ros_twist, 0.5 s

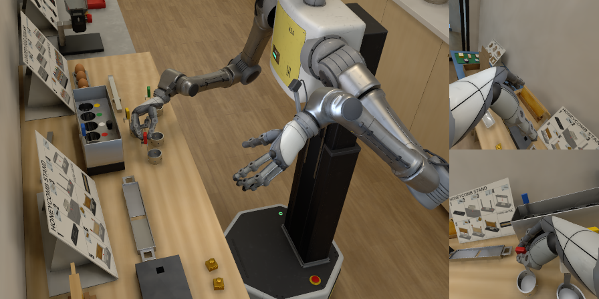R 557 -122 113, 14 75 -65, 98 -18 0, 7, tips 16 37 134, 25 61 135, 6 60 135, -11 43 67. L 428 478 494, 74 -36 -56, -41 -91 5, 104, tips 9 10 133, 25 -112 135, 6 -113 135, -11 -113 131. Base. Camera 770 1286 1267, -26 -71 -65, -95 30 6

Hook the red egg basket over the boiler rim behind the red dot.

right_twist: {linear: {x: 0.013, y: -0.005, z: 0.142}, angular: {x: 0.00, y: 0.00, z: 0.03}}
right_gripper: {position: 0.000}
right_thumb: {thumb_x: 0.000, thumb_y: 0.000, thumb_z: 0.000}
right_index: {index_x: 0.000, index_y: 0.000, index_z: 0.000}
right_middle: {middle_x: 0.000, middle_y: 0.000, middle_z: 0.000}
right_ring: {ring_x: 0.000, ring_y: 0.003, ring_z: -0.010}
left_twist: {linear: {x: 0.000, y: 0.000, z: 0.000}, angular: {x: 0.00, y: 0.00, z: 0.00}}
left_gripper: {position: 0.104}
left_thumb: {thumb_x: 0.000, thumb_y: 0.000, thumb_z: 0.000}
left_index: {index_x: 0.000, index_y: 0.000, index_z: 0.000}
left_middle: {middle_x: 0.000, middle_y: 0.000, middle_z: 0.000}
left_ring: {ring_x: 0.000, ring_y: 0.000, ring_z: 0.000}
cmd_vel: {linear: {x: 0.000, y: 0.000}, angular: {z: 0.000}}
